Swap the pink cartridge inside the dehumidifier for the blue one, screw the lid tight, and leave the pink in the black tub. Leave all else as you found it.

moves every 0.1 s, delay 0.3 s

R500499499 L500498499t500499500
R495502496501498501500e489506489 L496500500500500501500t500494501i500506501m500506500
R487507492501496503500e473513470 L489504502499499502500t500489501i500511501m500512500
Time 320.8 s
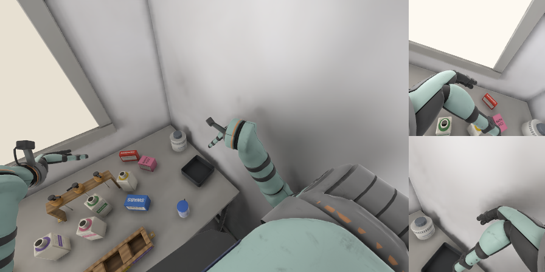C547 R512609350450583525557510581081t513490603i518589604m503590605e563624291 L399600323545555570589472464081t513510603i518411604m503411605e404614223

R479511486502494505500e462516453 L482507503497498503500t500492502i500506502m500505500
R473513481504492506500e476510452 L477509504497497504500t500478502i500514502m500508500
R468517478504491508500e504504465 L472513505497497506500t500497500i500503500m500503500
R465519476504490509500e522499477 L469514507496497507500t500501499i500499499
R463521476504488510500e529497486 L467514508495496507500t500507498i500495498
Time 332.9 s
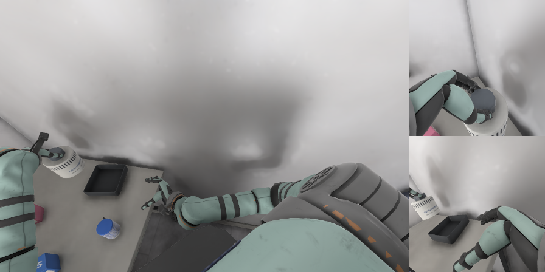C548 R450644306410542492491500600081t513490603i518589604m503590605e564621295 L370620330511582556598501481039t512487605i517435605m504436605e412611236

L547499479500503499500e510512480
L548499478e511511482
L548499478499502500500e511510483
L547499479499503500500e509508485
L547499479500503499500e506506486
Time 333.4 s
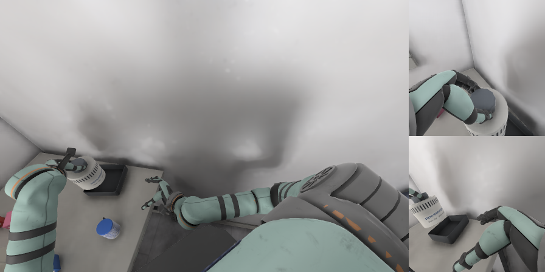C548 R450644306410542492491500600081t513490603i518589604m503590605e564621295 L396620318513582556597501477039t512487605i517435605m504436605e418620224

L547502479500503499500e511507486
L544506480e513507486
L536514484499502499500e507505484
L526523489499503499500
L514528494
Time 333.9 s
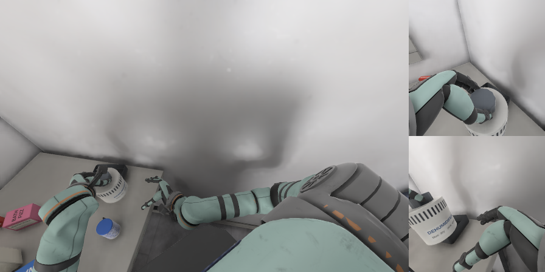C548 R450644306410542492491500600081t513490603i518589604m503590605e564621295 L421620307515582555596501473039t512487605i517435605m504436605e424624215

L505528497500502500500
L501524498
L500519499e490497493
L501513499e492498496
L500508499
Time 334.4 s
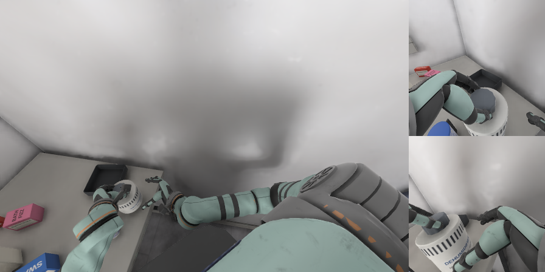C548 R450644306410542492491500600081t513490603i518589604m503590605e564621295 L430634303517582554595500470039t512487605i517435605m504436605e424626206

L500503499
hold
hold
Rt500499500i500501500
Rt500494498i500507497m500504498
Rt498487493i500515492m500511494
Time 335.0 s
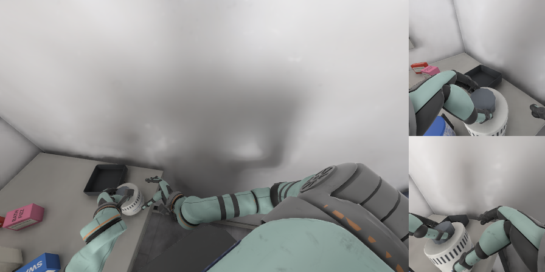C548 R450644306410542492491500600081t513490603i518589604m503590605e564621295 L430640303517582555595500469039t513487605i518435605m504436605e421625204

Rt500483489i500517489m500516490
Rt500484488i500515488m500517488
Ri500510491
Ri500506493
Rm500502498
Rm500501499
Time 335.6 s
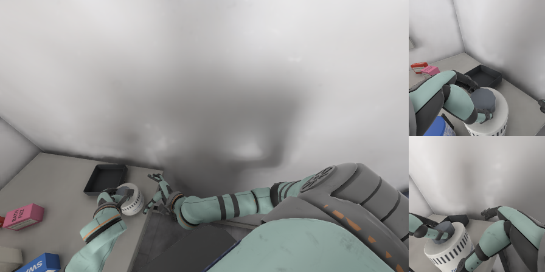C548 R450644306410542492491500600081t512472592i518606595m503607595e564621295 L430640303517582555595500469039t513487605i518435605m504436605e421625204

Rt500504503i500495504m500494504 L501501499t501483497i500511498m500506499
Rt500504504m500495504 Lt499500500i500501500m500501500
Ri500495504m500495504 Lt500501500i500499500m500499500
Rt500503502i500495504m500495504 Lt500502500i500499500m500498500
Rt500502501i500495503 Lt500502500i500498500m500498500
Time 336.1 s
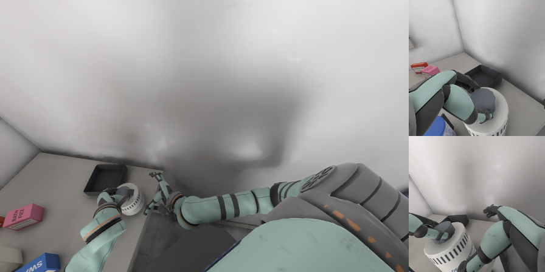C548 R450644306410542492491500600081t512470591i518608591m503608593e564621295 L430640303517582555595500469040t513488605i518435605m504436605e421625204

Rt500502501i500496503 Lt500502500i500498500m500497501
Rt500503502m500498501 Lt500508500i499492500m499490501
Rt500504503 Lt500509500i499489500m499484501
Rt500501501i500499501m500498501 Lt499507500i500492500m498483500
Rt500507504i500494503m500496502 Lt499503500i500498500m498484500
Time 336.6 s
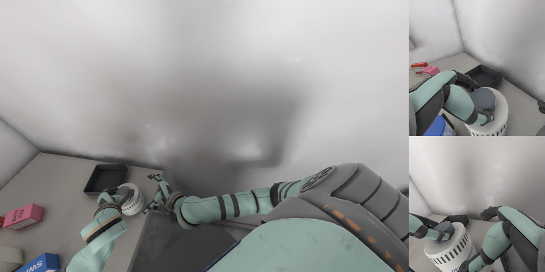C548 R450644306410542492491500600081t512475594i518601597m503602598e564621295 L430640303517582555595500469046t513491605i518432605m505434605e421625204

Rt501500500i500499501m500499500 Li500501500m497489500
Rt501500500i500501499m500501499 Lt500499500i500499500m498498500
Rt500498499m500502499 Lt500493500i500505500m499504500
Lt501482499i500512500m499509500
Rm500501500 Lt501485500i500510501
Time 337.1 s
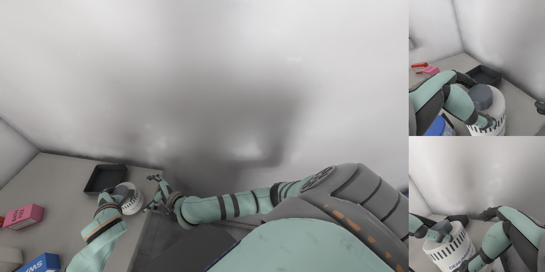C548 R450644306410542492491500600081t513479598i518598599m503599599e564621295 L430640303517582555595501469067t513499605i518422605m504417605e421625204

Lt500505500i500497500m499501501
Lt499512500i500492500
Lt499512499
Lt500505499
Lm499498501
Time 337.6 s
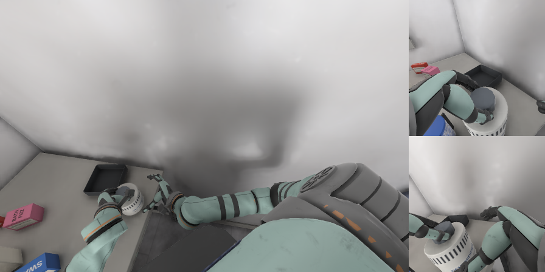C548 R450644306410542492491500600081t512478597i518600597m503601598e564621295 L430640303517582555595501469052t513491605i518428606m504425605e421625204

R499502499 L500500500497502500500t500499500
R497507499 L500499501493504503500m498498501
R494512499 L500499502489506505500m498498501
R492516499 L500499502487507506500m498497501
R490517498 L500499502486507506500
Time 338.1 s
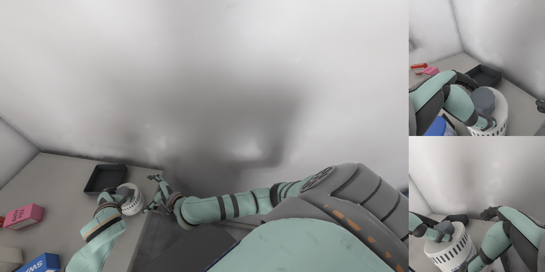C548 R449645306410542492491500600081t512478597i518600597m503601598e563622295 L430640303517584552595501467062t513499604i518423606m504425605e421625205

R488517498 L500498502486507506500
R485515498 L500498502486507507500m500497501e502497519
R483512498 L500498503486507507500m501499500
R483508498 L501498502487507506500m501501499
R485506498 L502498501488507506500
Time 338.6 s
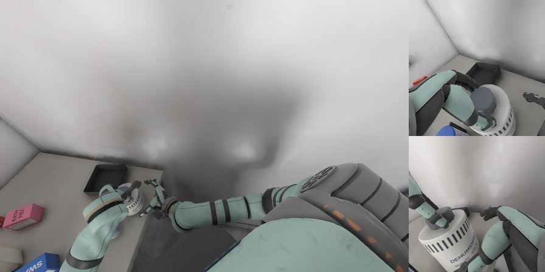C548 R444654305410542492491500600081t512478597i518600597m503601598e558624292 L430640304511595528589502455063t513498604i518423606m502422606e423625213

R488504498 L501497501489506506500
R490503498 L501497501491505505500
R492503499 L501498501494515503500
R494502499 L501499500498534501500e450484492
R496500499 L501499499500547500500
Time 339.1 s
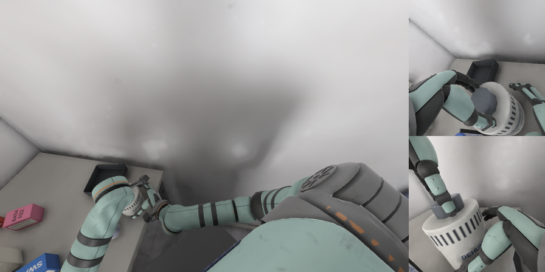C548 R435659305410542492491500600081t512478597i518600597m503601598e549626290 L430640304502600504583500444062t513498604i518423606m503423605e426623223

R497500498 L500499497500551499500
L501499497500551499500
L502498498500552499500
R502498500 L502498499500552499500
L501498499501552498500
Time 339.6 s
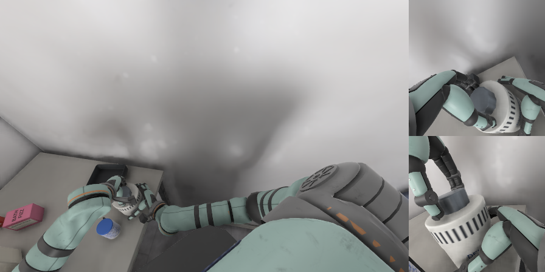C548 R433660304410542492491500600081t512478597i518600597m503601598e546626289 L431640304499600499524499403062t513498604i518423606m503423605e404613219

L500498499500551498500
L499498499500551499500e491478520
L500498499500551499500
L501498499500551498500
L501498499500552499500
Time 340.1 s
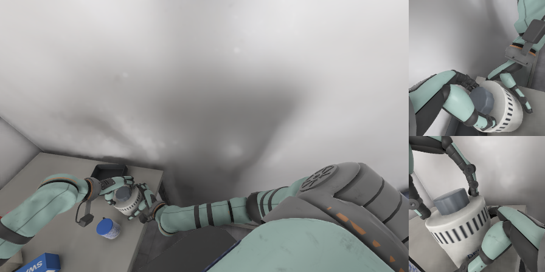C548 R433660304410542492491500600081t512478597i518600597m503601598e546626289 L431640303499600499433498426062t513498604i518423606m503423605e386594221

L501498499500552500500
L501498499500551500500
L501498499499551500500
L500498499499552500500
L500498499500552500500
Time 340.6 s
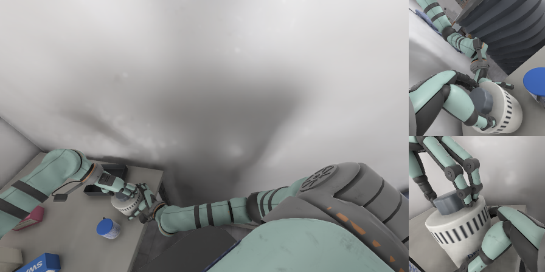C548 R433660304410542492491500600081t512478597i518600597m503601598e546626289 L431640303500600500401500514062t513498604i518423606m503423605e389588238

L500499499500551501500
L500499500500551501500
L500499500500552501500
L500499500501552501500e514486516
L500499499500540501500e508484512
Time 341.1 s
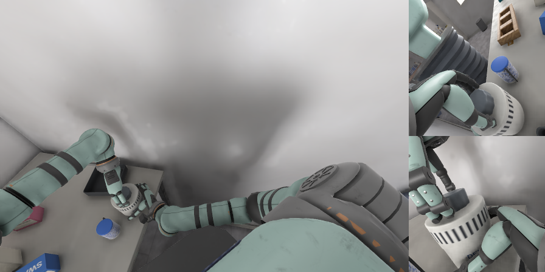C548 R433660304410542492491500600081t512478597i518600597m503601598e546626288 L430640303501600500457501590062t513498604i518423606m503423605e402581257

L500498499500519501500
hold
hold
hold
hold
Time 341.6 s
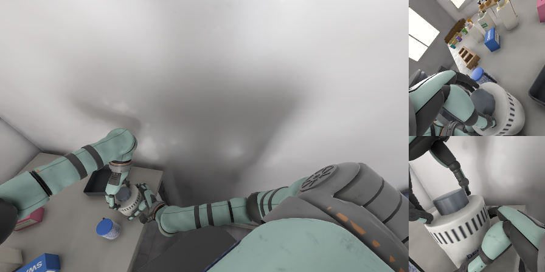C548 R433660304410542492491500600081t512478597i518600597m503601598e545626289 L430640303500600500522500598062t513498604i518423606m503423605e408576264

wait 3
Rt500505503i500496503m500495503 Lt500494500i500503500m500505500
hold
Ri500496503m500495503 Li500503500m500505500
Ri500495503m500496503 Lt500495500i500503500m500505500
Rt500502501i500494504m500496503 Lt500495500i500503500m500505500
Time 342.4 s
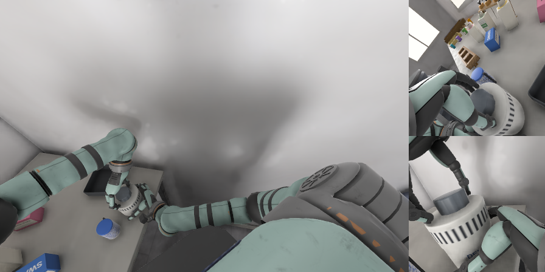C548 R433660304410542492491500600081t512479597i518600598m503600599e545626289 L430640303500600500521500598061t513497604i518424606m503424605e408576264

Ri500494504m500495503 Lt500499500i500503500m500505500
Rt500502501i500493503m500495502 Lt500501500i500503500m500505500
Rt500503501i500498501m500494501 Li500504500m500505500
R500498498t500505503m500495501 Li500504500m501500500
Li500504500
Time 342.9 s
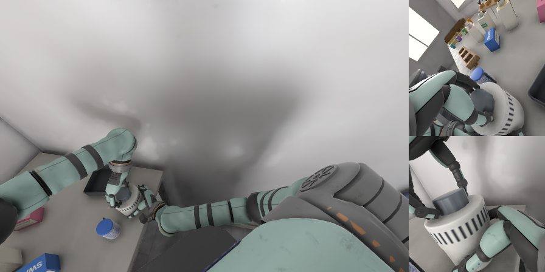C548 R433660304410542492491500600081t512484600i518592603m503593604e545626288 L430640303500600500521500598048t513491604i518429606m503432605e408576264

Rt501504502m500494500 Li500505500
Rt501500499 Li500505500
Rt501509502i500493502m500498500 Lt500496500i500503500m499501500
Rt500527505i500482505m500493501 Lt501481498i500511498m500506499
Rt501544502i500471504m500486500 Lt503467492i499520494m500511497
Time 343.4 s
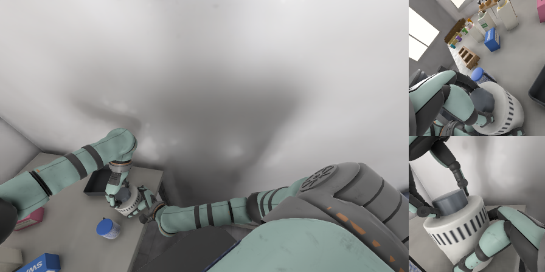C548 R433660304410542492491500600081t512487602i517591603m503586605e545626289 L430640303500600500521500598047t513492604i518434606m504433605e408576264

Rt501548499i500469503m500483500 Lt504458484i499528490m500515495
Rt502549499m500482500 L501499499500493500500t504459485
L501499498500481500500t504458483i499531489m500517495
L501499498500473500500
L501499499500470500500i500530490
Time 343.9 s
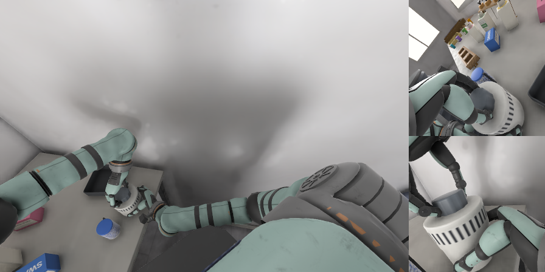C548 R433660304410542492491500600081t512491603i517586605m504585605e546626288 L430640303500600500521500598040t513487604i517436605m504435605e408576264

L502500499500469499500t512457483i502529490
R498500500501501500500 L502500499500469499500
L503500499500469499500
R499499499 L502499499500469500500
L502499499499476500500
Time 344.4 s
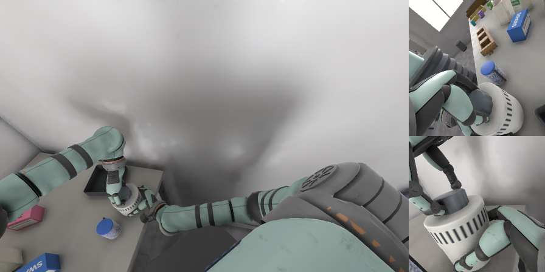C548 R433660304410542491491501600081t512491604i518586605m504585606e546626289 L430640303500600500476500597039t507488604i515437605m503435605e404576262

L501499499499488499500
Lt500456482m502513496
hold
hold
L502499499500479500500t498462486i503525492m501512496
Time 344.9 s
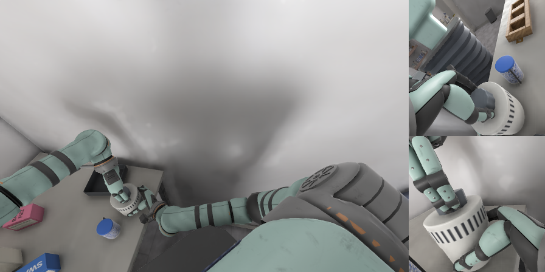C548 R433660304410542492491500600081t513491604i518586605m504586606e546626289 L430640303500600500436500577039t517488605i514437605m502438605e399577257

L502499499500458500500t496466490i504523494m501510497
Rt500547499m500481499 L501499499500451499500t496469492i503520495m501509498e474505468
L501499499500450499500t497472493i501518496m501509498
L502499500500450499500t500473494i499516496
L502499500500449499500t503474494i499515496m500509497
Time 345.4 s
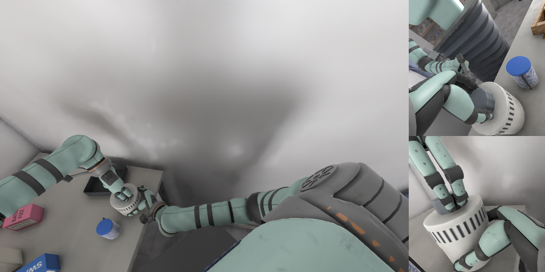C548 R433660304410542492491500600081t513491604i517586605m503586606e546626288 L430640303499600500411499545039t512488604i518437605m503436605e394579251

L501499501500450500500t504475495i499514497m500509498
L501499501501450500500t505476495i499513497
L501499500501450500500m500508498
L501499500500450499500i498513497
L501499500500450499500t505477496
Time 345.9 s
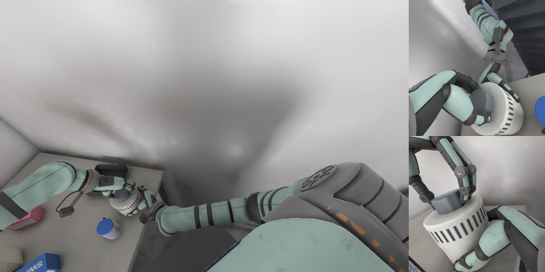C548 R433660304410542492491500600081t513491604i517586605m503586605e545626289 L431640303499600499412498452040t509489604i519438605m503436605e382579232

L501499501500450500500t506477496
L500499501500449501500
L500499501500448501500
L500499500500448501500
L500499500500449501500
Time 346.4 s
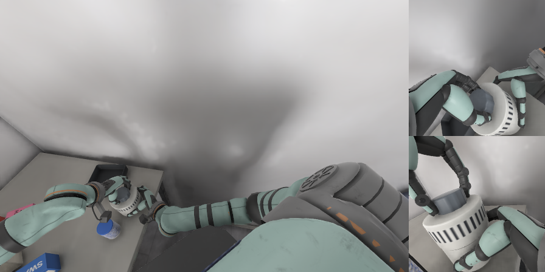C548 R433660304410542492491500600081t513491604i518586605m504585605e546626289 L431640304501600499487499401040t510489604i518437605m503435605e381585224

L500499500499449502500
L500499499499453502500
L501499499499471502500
Lt504478496
hold
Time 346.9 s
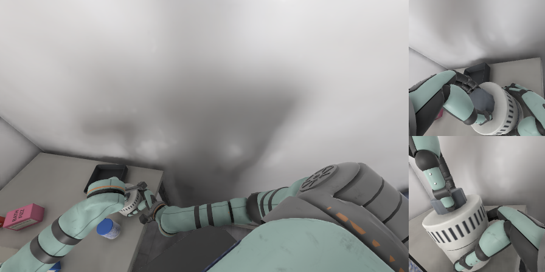C548 R433660304410542492491500600081t512491604i518586605m504585605e546626289 L430640304501600501574499433040t511489604i518437605m503435605e399605229

hold
Lt502489499i499507499m500504499
Lt499500500i500501500m500500501
Lt499501500i500499500m500499500
Lt500501500i500499500m500498500
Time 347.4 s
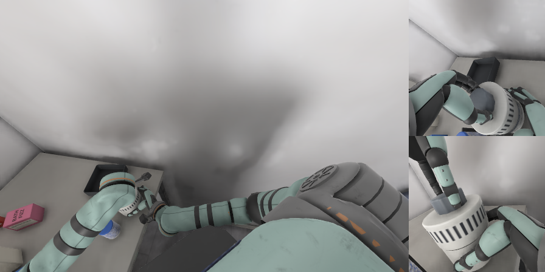C548 R433660304410542492491500600081t512491604i518586605m504585605e546626289 L430640304500600500585500447041t513489605i518436605m503435605e409612231

Lt500502500i500498500
Lt500503500i500498500m500498500
Rt500547499i499472503m500480500 Lt500507500i500491500m500492500
Lt500507499i500489499m500489499
Lt501505500i500492500m500493500
Li499497500
L500498499500511500500
L501498499500532500500i500501500
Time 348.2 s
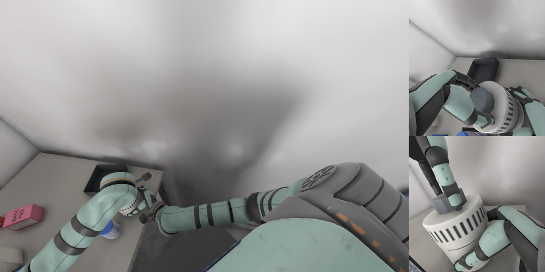C548 R433660304410542492491500600081t512491604i517587605m504586606e545626289 L430640304500600500584500446057t512496605i518426606m503426605e409612231

L501498499500547499500i500501500
L500498498500552499500
L500498498500553499500t500499500
L501498498500553499500
L502498498500553499500
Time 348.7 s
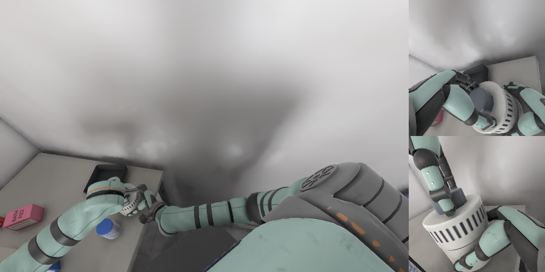C548 R433660304410542492491500600081t512491604i517587605m504586606e545626289 L431640304500600499556500417062t513498605i518424606m503423606e395602228

L501498498500553499500
Rt499546499 L500497499500553499500
L499497500500552499500
L498497500500551499500
L500497500500552498500
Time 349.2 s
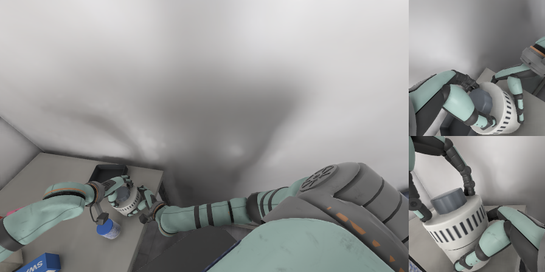C548 R433660304410542492491500600081t512491604i517587605m504586606e545626289 L431640303499600499460498408061t513497605i518424606m503424605e380581225

L501497499500553498500
L501497499500552499500
L501497499500552500500
L501498499500553500500
L500498499500553500500
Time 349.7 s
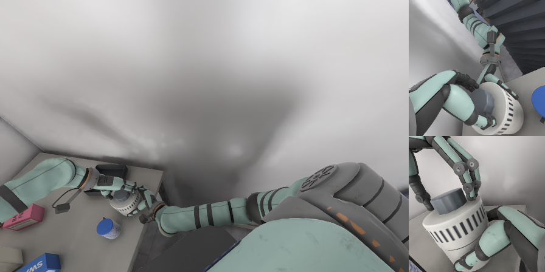C548 R433660304410542492491500600081t512491604i517587605m504586606e546626289 L430640303500600500402500483061t513497605i518424606m503423606e383576237

L500498499500552501500
L500498499500552501500
L500498500500552501500
L499498500500553501500
L499498500500553501500
